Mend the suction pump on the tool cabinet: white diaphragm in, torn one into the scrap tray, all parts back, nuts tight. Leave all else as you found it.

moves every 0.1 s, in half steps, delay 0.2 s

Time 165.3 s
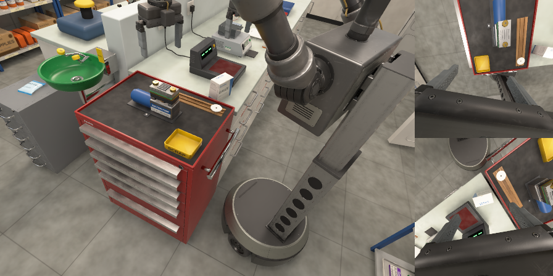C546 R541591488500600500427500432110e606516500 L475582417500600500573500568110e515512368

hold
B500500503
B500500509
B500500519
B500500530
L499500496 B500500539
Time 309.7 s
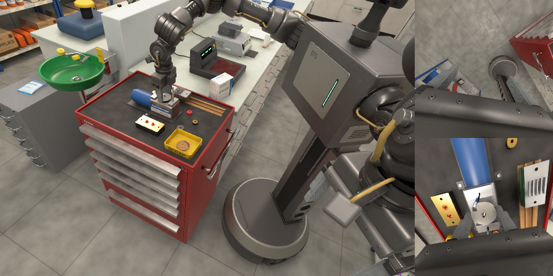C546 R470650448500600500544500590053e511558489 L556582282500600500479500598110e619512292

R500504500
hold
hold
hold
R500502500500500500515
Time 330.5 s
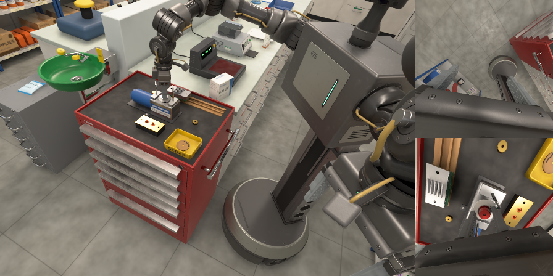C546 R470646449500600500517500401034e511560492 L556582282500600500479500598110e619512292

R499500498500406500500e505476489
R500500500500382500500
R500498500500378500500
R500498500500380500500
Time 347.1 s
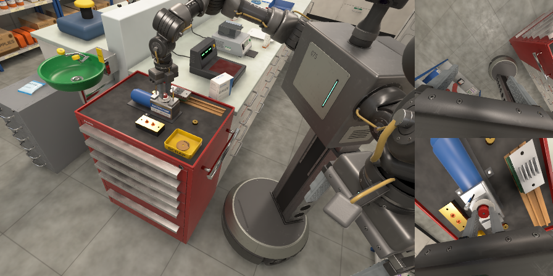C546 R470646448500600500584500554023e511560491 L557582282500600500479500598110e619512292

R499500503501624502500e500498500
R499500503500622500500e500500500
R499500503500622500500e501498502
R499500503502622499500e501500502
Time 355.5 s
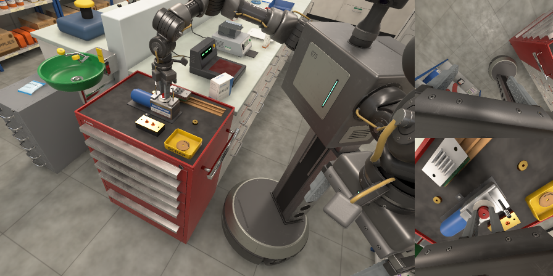C546 R471646448500600500562500421023e511561491 L556582282500600500479500598110e619512292

R500500500500500500500
hold
hold
hold
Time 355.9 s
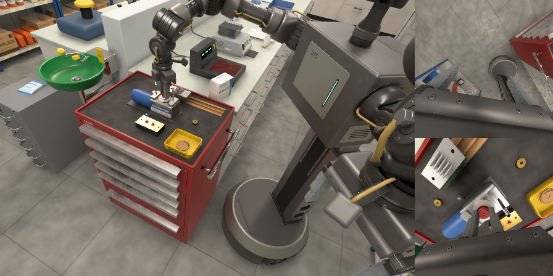C546 R470646448501600500559499419023e511560491 L556582282500600500479500598110e619512292

hold
R498500501500504500500
R498500501501512502500e502492496
R498500501501518502500
R498500501500518500500
R498500501500512500500
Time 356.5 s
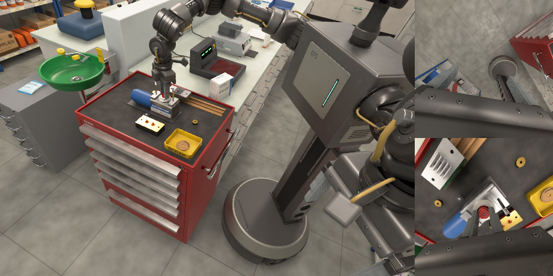C546 R470646448500600500556500417023e511559491 L556582282500600500479500598110e619512292

hold
hold
R498500501500504500511
hold
hold
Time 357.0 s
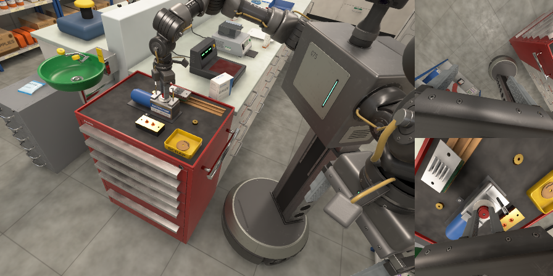C546 R470646448500600500552500414023e511559491 L556582282500600500479500598110e619512292

hold
R500496500
R501480497
R498466494
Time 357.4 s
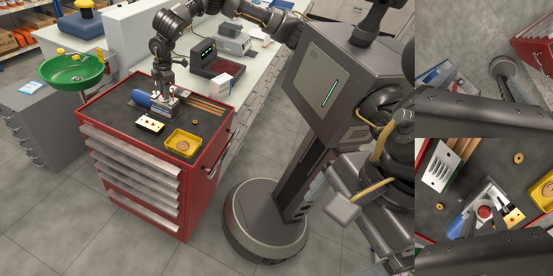C546 R470646449500600500550500414034e511559491 L556582282500600500479500598110e619512292

R492464479
R485472464500494500500
R480486453500462500500
R479500452500428500540e503488434
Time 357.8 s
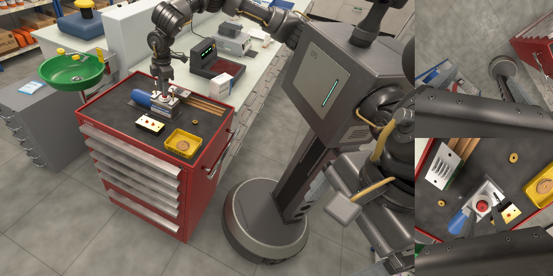C546 R469640445500600500551500414034e512556486 L557582282500600500479500598110e619512292

R480506453500410500500
R481506455501406502500
R481508455499406503500
R480510453498404501500e503520437
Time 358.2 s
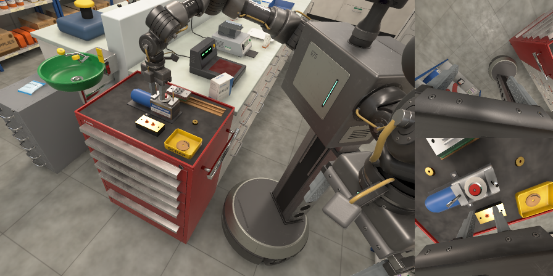C546 R465640436501600500586499449045e512555475 L556582282500600500479500598110e619512292

R480516458500402500500e502532440
R484526460500404500500e502538443
R487534468500404500500e503536452
R488542476500404500500e501542463
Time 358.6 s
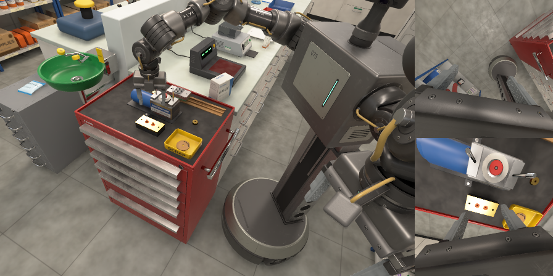C546 R460644426500600500597500523074e513560459 L556582282500600500479500598110e619512292

R493544486498408501500e498542477
R496544491498414501500e496538488
R498540497499432503500e498530494
R500534500501452502500e496528498
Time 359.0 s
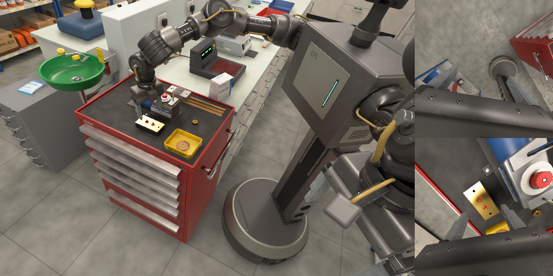C546 R459651422501600500568500573074e513567453 L556582282500600500479500598110e619512292

R500520500500474500500
hold
hold
hold
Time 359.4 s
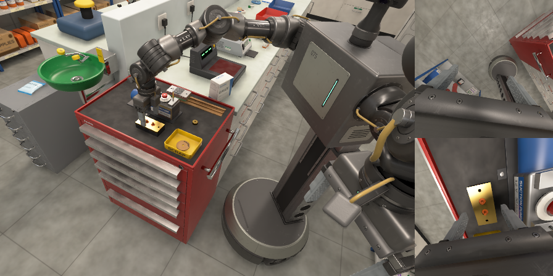C546 R459657422500600500543500590074e513572452 L556582282500600500479500598110e619512292

R498512501
R497528502501498502500
R498538501
R498538501
R500534500
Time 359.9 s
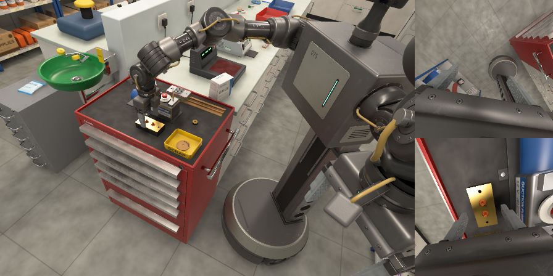C546 R458660422500600500542500591074e513574452 L556582282500600500479500598110e619512292

R501528502
R500524500
R500520500
R500512500
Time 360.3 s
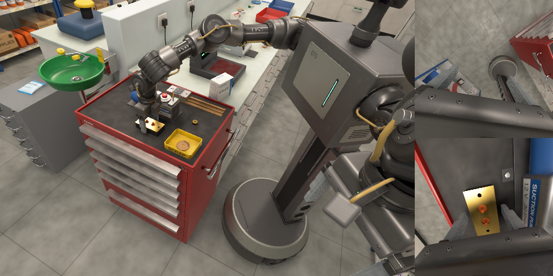C546 R458667422500600501542500591074e513579451 L556582282500600500479500598110e619512292

R498504501
hold
R500500500500500500460
R500500500500500500460
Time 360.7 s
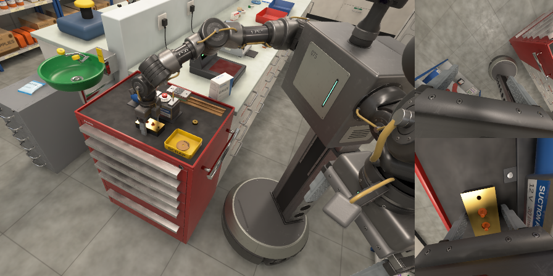C546 R458670422500600501542500591074e513582451 L556582282500600500479500598110e619512292

R500500500500500500460
R500500500500500500460
R500500500500500500490
R501500502500500500490
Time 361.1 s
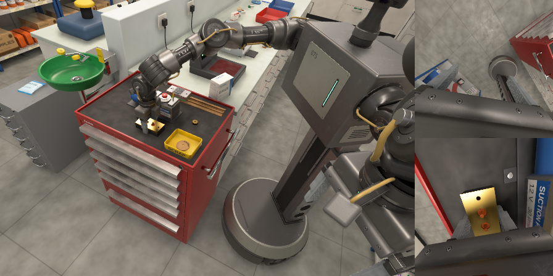C546 R458670422500600501542500591054e513582450 L556582282500600500479500598110e619512292

R501500502500500500490
hold
R500500500
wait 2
R500490500
R500480500
R500468500
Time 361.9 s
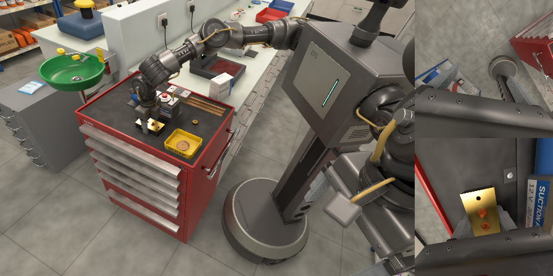C546 R458670422500600501542500591054e513582450 L556582282500600500479500598110e619512292

R503458501
R503446501
R501442502
R500434500
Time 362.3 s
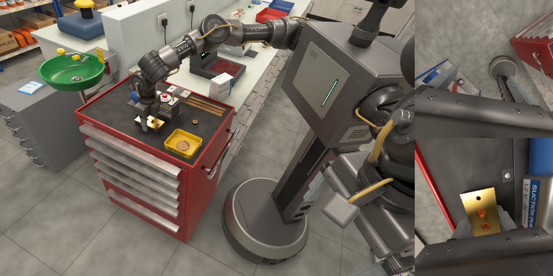C546 R458664422500600501542500591054e512576452 L556582282500600500479500598110e619512292

R500430500
R505420504500502500500
R509414513
R517412532
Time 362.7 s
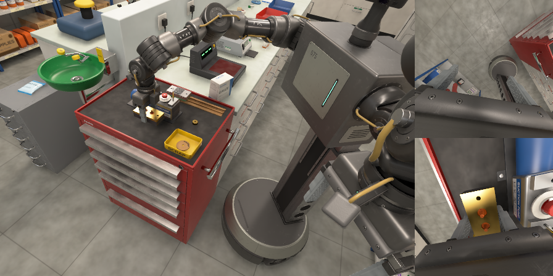C546 R458651422500600501542500591054e513567453 L556582282500600500479500598110e619512292

R524416552499502498500
R530430567
R532442575
R534454574500502500500
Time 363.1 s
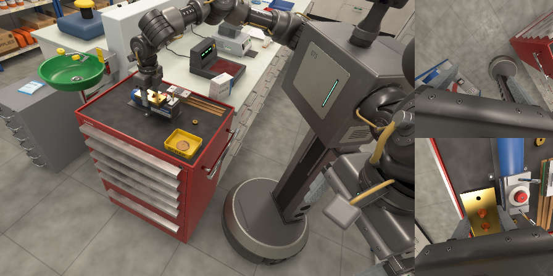C546 R461636428499600500543500590054e514556462 L556582282500600500479500598110e619512292

R533464565e515456585
R527482552e516464562
R520500540e510482546
R513516522e502502530
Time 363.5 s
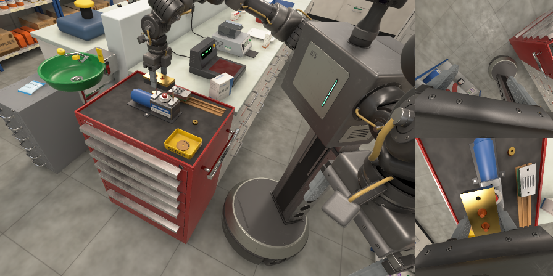C546 R467626442499600500544500590054e515546481 L556582282500600500479500598110e619512292

R505522511e497510517
Re497510507
R503502501
hold
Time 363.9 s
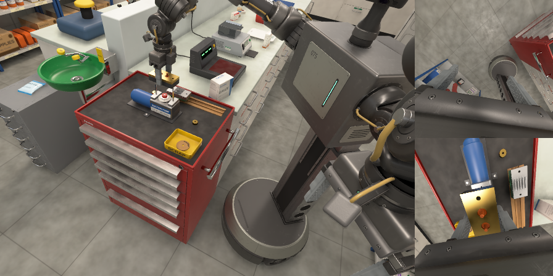C546 R470629448500600500544500590054e516545489 L556582282500600500479500598110e619512292

R503496501
hold
R500502500500498500500
R500506500500496500500
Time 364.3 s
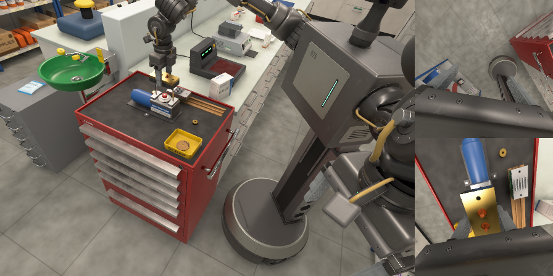C546 R470629448500600500544500590054e516545489 L556582282500600500479500598110e619512292

R500508500
R500506500
R501506502
R503506501
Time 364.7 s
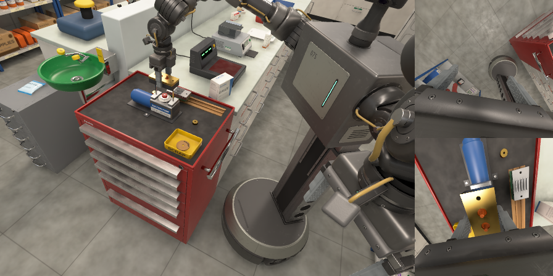C546 R470631448500600500543500590054e515547489 L556582282500600500479500598110e619512292

R502508499
R502508499
R500508500
R500508500
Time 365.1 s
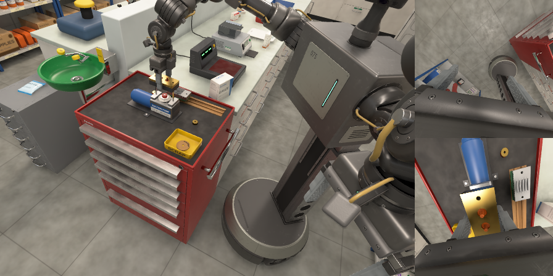C546 R470634448500600500543500590054e515548489 L556582282500600500479500598110e619512292

R501508502
R503506501
R503506501
R502506499
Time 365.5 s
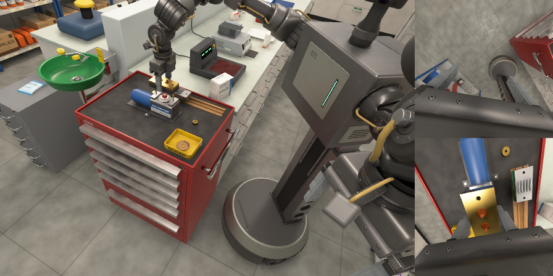C546 R470636448500600500543500590054e514550489 L556582282500600500479500598110e619512292

R500508500
R500508500
R501508502
R503506501
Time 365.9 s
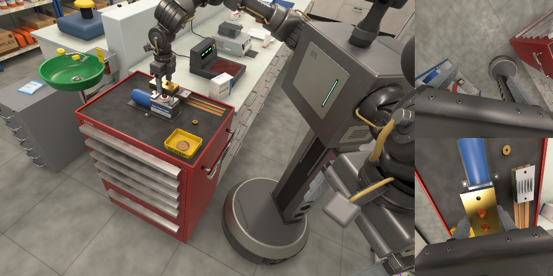C546 R470638448500600500543500590054e514551489 L556582282500600500479500598110e619512292

R503506501e500500500
R502506499e499502498
R500506500e499502498
R500508500e499504498
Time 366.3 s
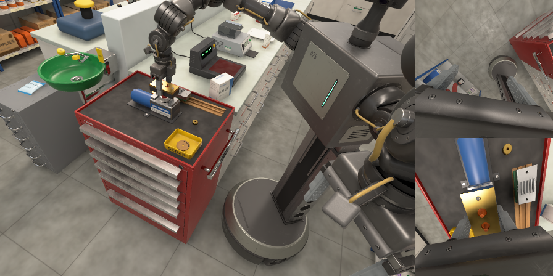C546 R470641448500600500543500590054e513552489 L556582282500600500479500598110e619512292

R500508500e498506501
R502508499e498506501
R503506501e498504501
R503508501e499504503
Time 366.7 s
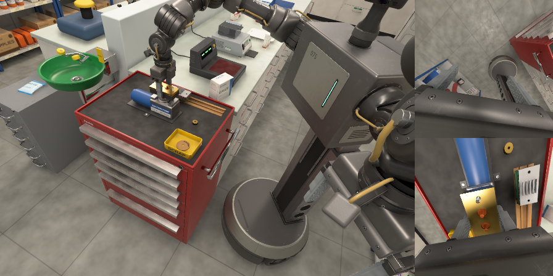C546 R470643448500600500543500590054e513553489 L556582282500600500479500598110e619512292

R500506500e498506501
R500508500e499504498
R500506500
R503506501
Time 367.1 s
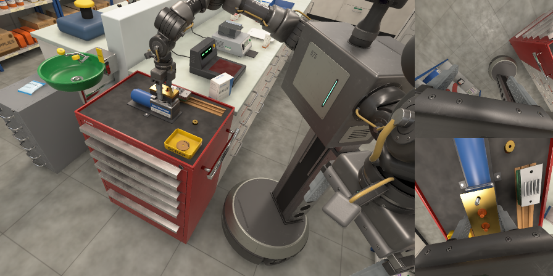C546 R470645448500600500543500590054e512555489 L556582282500600500479500598110e619512292

R503506501
R503508501
R500504500
hold
